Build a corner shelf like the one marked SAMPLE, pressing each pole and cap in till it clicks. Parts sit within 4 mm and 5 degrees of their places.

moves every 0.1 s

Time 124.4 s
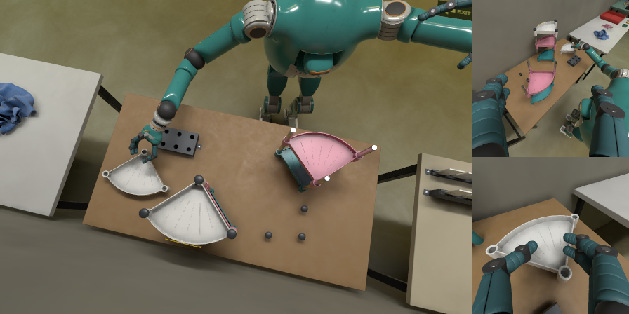C577 R399768316441551437427499568040t500471645i512528646m488528646e454759423 L625639359429557460451500587126t500575645i512426647m488426647e697674381

R473516499499516500500e465443498
R471516501499515500500e470441492
R471515502499514499500e484458483
R478514501500511499500e494477482
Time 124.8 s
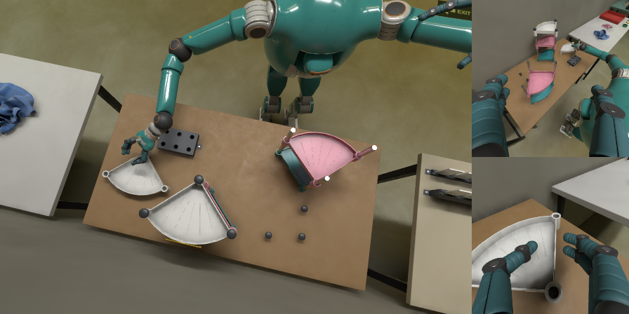C577 R386774316428550451443499582040t500471645i512528646m488528646e443738419 L625639359429557460451500587126t500575645i512426647m488426647e697674381

R486510500500507499500e498487486
R493506501500504499500e499493493
R498502501e500497498
hold
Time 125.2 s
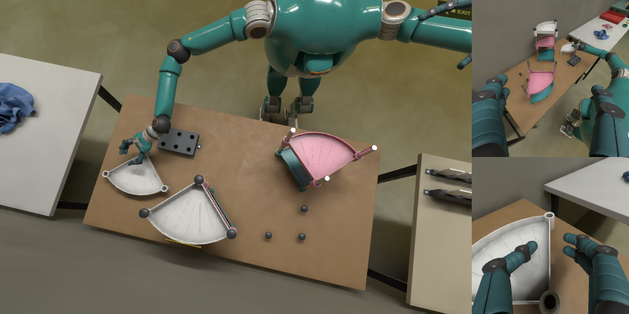C577 R384776316426550455448500585040t500471645i512528646m488528646e442735415 L625639359429557460451500587126t500575645i512426647m488426647e697674381

hold
hold
hold
R499508499499500500500t500501500i500499500m500499500e499497497
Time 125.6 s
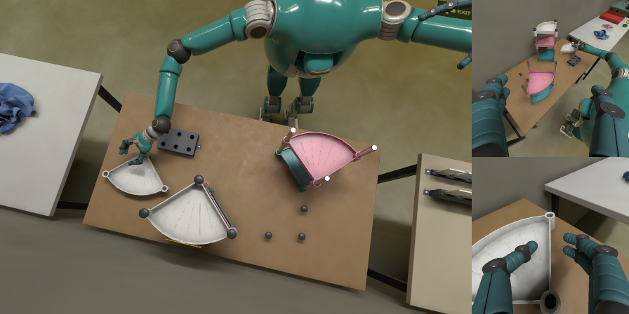C577 R384777316426550455448500585040t500471645i512528646m488528646e443735415 L625639359429557460451500587126t500575645i512426647m488426647e697674381

R498517498t500504500i500495500m500495500e499495492
R497522497499501499500e500494488
R496522498t500504500m500495500e501493486
R497519499500501499500t500504500i500496500m500495500e501494488
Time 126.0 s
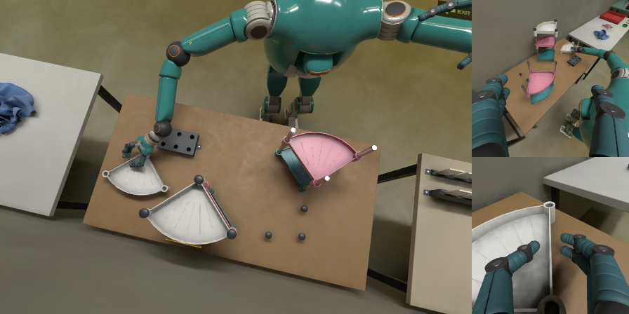C577 R382786315426550455448501586031t500475645i512524646m488523646e443732411 L625639359429557460451500587126t500575645i512426647m488426647e697674381

R498511500t500504500i500496500m500495500e501496492
R499507501t500504500i500496500m500495500e500499495
Rt500504500i500496500m500495500
Rt500504500i500496500m500495500
